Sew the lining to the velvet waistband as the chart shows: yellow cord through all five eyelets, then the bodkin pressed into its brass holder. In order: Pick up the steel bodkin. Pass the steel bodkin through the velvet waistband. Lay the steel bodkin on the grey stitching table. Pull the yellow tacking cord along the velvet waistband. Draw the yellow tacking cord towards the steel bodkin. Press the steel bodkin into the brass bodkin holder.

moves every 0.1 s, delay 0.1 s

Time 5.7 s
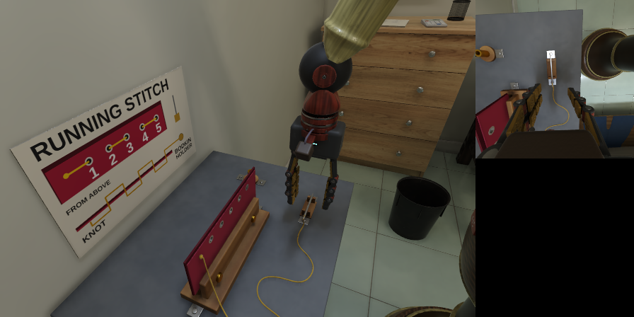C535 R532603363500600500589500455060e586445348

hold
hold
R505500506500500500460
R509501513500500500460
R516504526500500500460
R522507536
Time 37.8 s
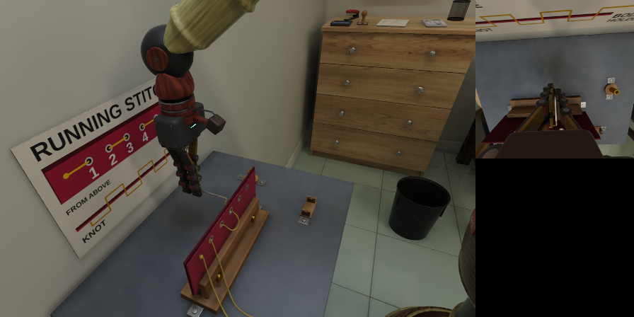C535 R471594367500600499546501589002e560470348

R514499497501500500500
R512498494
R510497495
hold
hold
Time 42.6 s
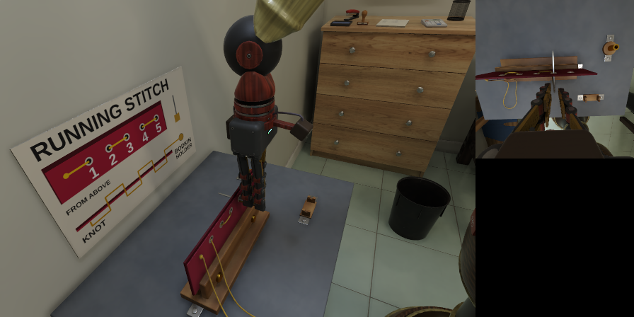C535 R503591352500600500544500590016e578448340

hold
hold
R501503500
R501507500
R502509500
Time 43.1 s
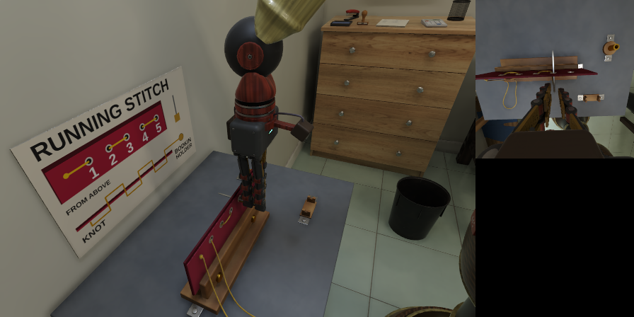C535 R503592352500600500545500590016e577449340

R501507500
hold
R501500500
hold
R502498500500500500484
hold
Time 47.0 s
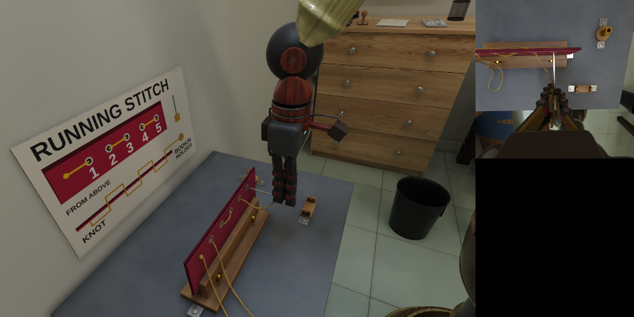C535 R516594356500600500543500591002e583445342

R478498512
R477498512
R479499511
R485500508
R491499506
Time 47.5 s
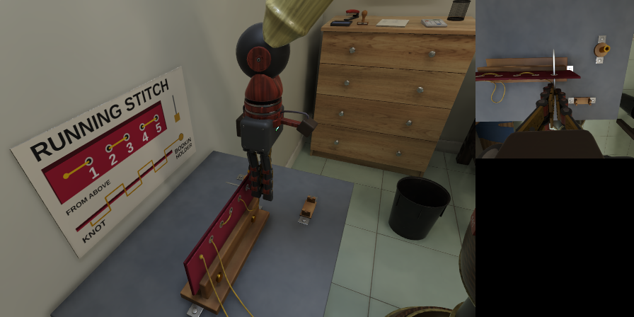C535 R506594361500600500543500591002e578449345

R496498503
hold
hold
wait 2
R502498500500500500510
hold
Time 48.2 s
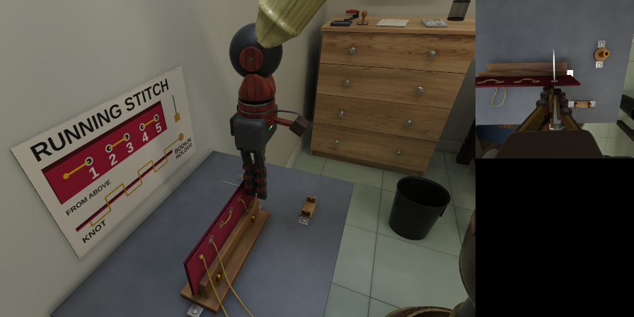C535 R504595362499600500543500591002e577450345

hold
hold
R501499501
hold
R501495501
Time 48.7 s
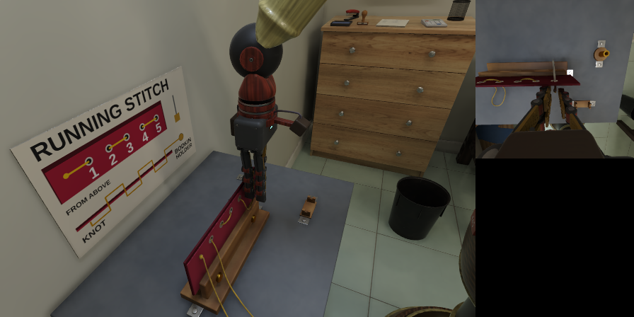C535 R504595362499600501543500591016e577450345

R501489500
R501481500
R501473500
R497472502
R491478506
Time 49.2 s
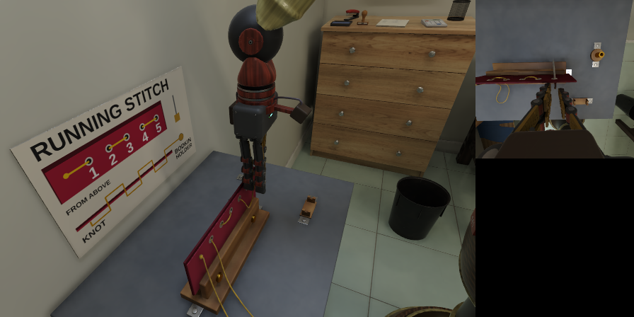C535 R503586362499600501542500591016e581446345

R483488510
R475495514499501499500
R475502514
R481508511500501500500
R491516505
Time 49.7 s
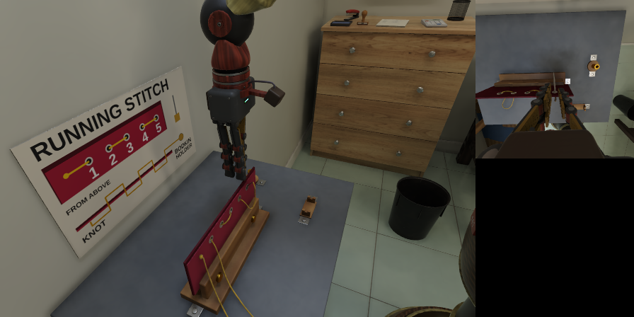C535 R493585368501600500544500590016e574452348

R497521502
R501522500
R501517500
R501509500
hold
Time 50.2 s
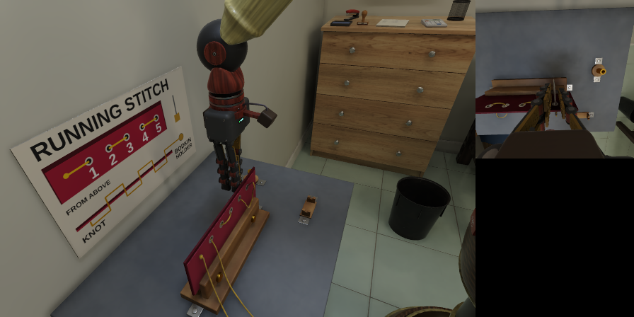C535 R491594368500600500544500590016e570457349

hold
hold
hold
hold
hold
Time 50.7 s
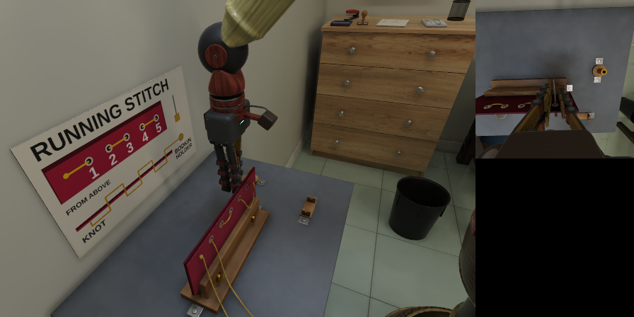C535 R491594368500600500544500590016e570457349

hold
R501503500
R501509500
R502512499
R501509499
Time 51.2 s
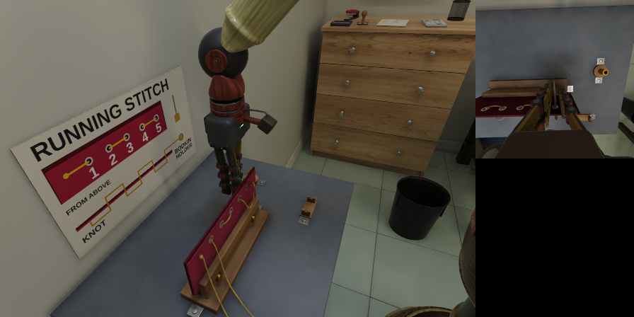C535 R491597368500600500544500590016e570459349

R501504500
hold
hold
R501497500500501500484
R501498500
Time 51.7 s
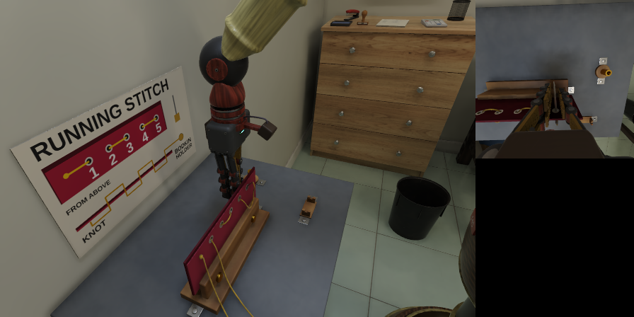C535 R491599368500600500544500590016e568460349

hold
hold
hold
hold
hold
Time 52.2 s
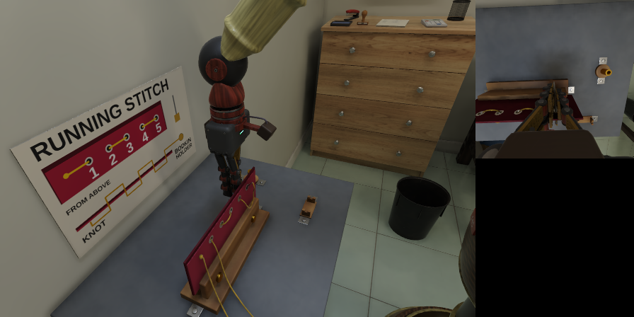C535 R491599368500600500544500590004e568460349

hold
hold
hold
hold
hold
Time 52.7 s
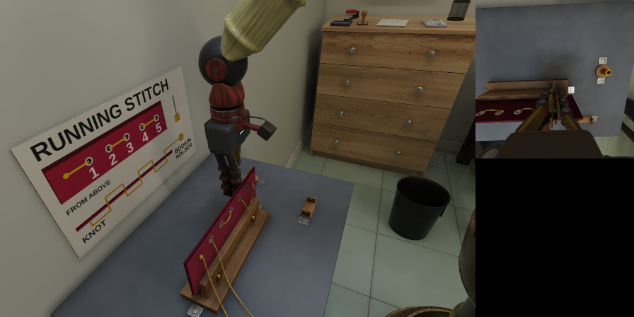C535 R491599368500600500544500590003e568460349

hold
hold
R498502502
R494507504
R490513506
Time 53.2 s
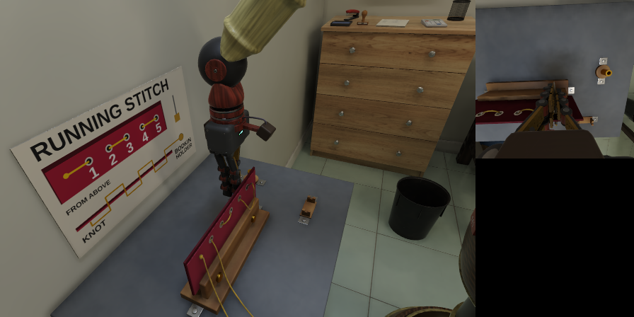C535 R490600368500600500544500590003e568461349

R488515508
R488511510499502501500
R487503514498505502500
R486492522496510503500
R486486530494515503500
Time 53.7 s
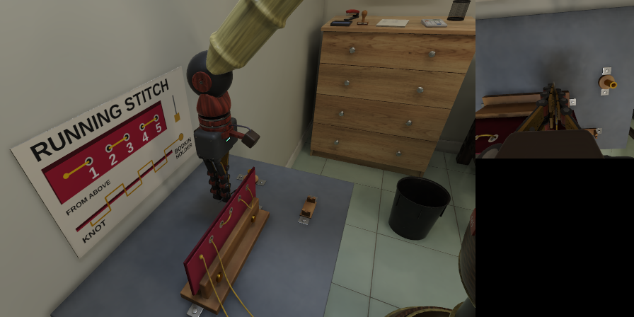C535 R483606373500600498548502588002e563469352

R490483533492522503500
R498485533490527503500
R510485533488534504500
R519484532486539505500
R525483533485542506500
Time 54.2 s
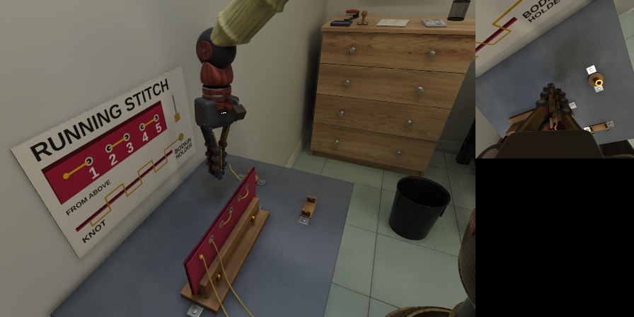C535 R483598391488598482585519549003e569467367

R526484533484543506500
R525485533484544505500
R525486533484544505500
R525485534484543505500
R526485534484543505500
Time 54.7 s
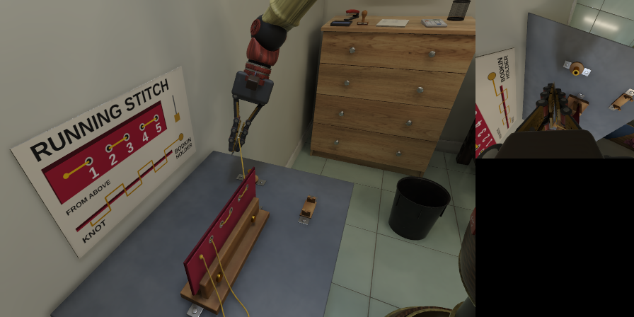C535 R494592406464590475593531479003e581460377

R526484534484544505500
R526485534484544505500
R526485534484544505500
R525486534484543505500
R524486532485541505500
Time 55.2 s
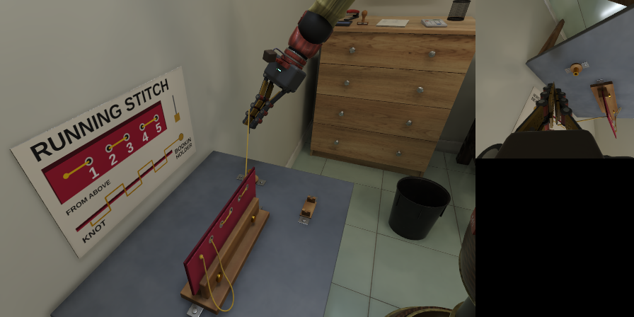C535 R507584426440579489540519410003e599452383

R522487529487538504500
R519489524489532503500
R515491519492525503500
R511494513494517502500
R507496507496511501500
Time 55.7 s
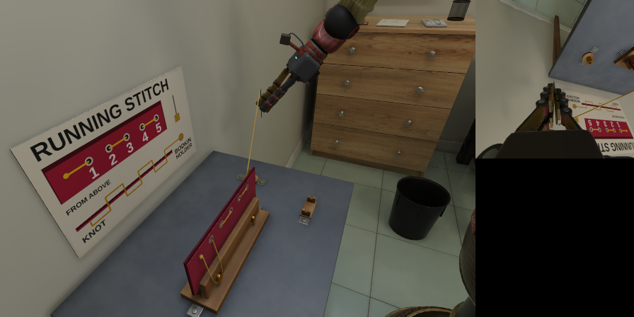C535 R515580437434575507493503400003e605448382

R503496503
R501497501500502500500
hold
R501498500
hold
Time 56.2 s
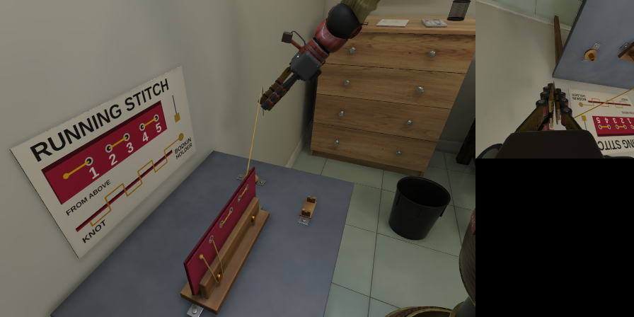C535 R516579438435575510486501401003e606447381

hold
R502495506
R504492514
R507487528
R510482540
R512477551
R513476554
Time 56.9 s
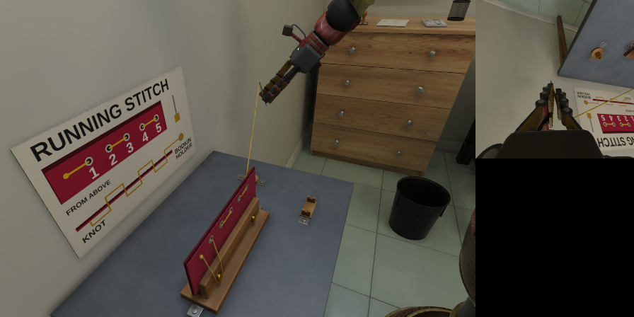C535 R518575449435575510487501401005e608446387

R512478550
R511480542
R510485533
R507481532
R506495511
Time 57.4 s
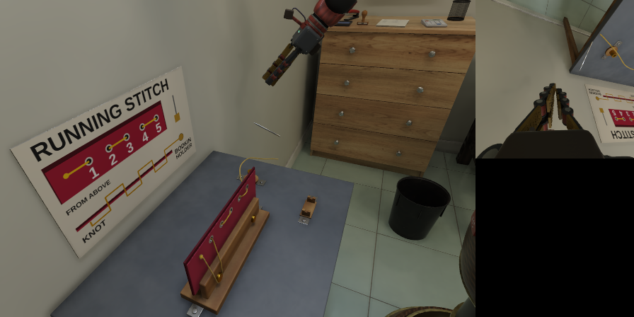C535 R521567467435575510488502401000e611447394

R501498501
hold
hold
hold
hold
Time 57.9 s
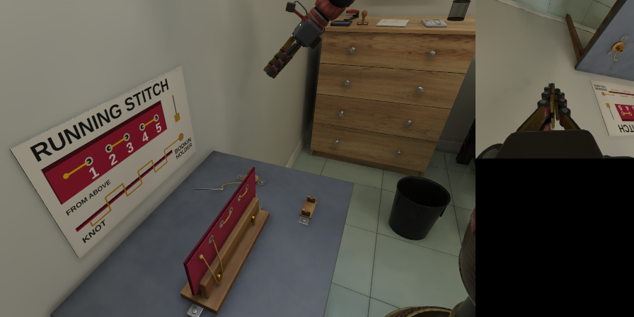C535 R522566470435575510486500401000e612447395

hold
R500498497500499500516
R500498493501496499500
R500497488502492498500
R500497478504484495500
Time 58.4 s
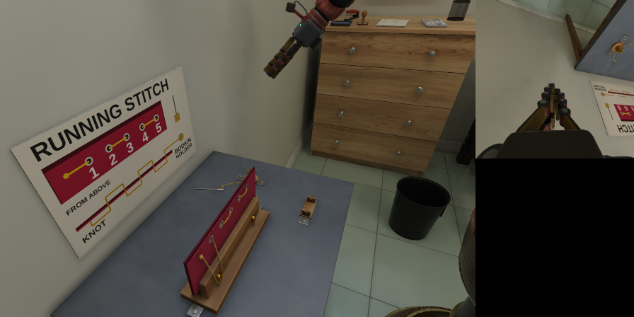C535 R522566469435575508489501401000e611447395

R499497467505475493500
R498498455508465490500
R498498447509458488500
R499498441510454486500
R500498439510452485500
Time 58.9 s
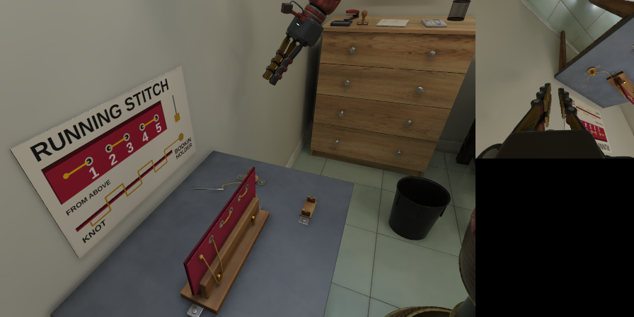C535 R522566453446583489534510407016e609445391

R500497439510451485500
R500497439510450485500
R498498438511449487500
R497499437511448490500
R495499436511447495500
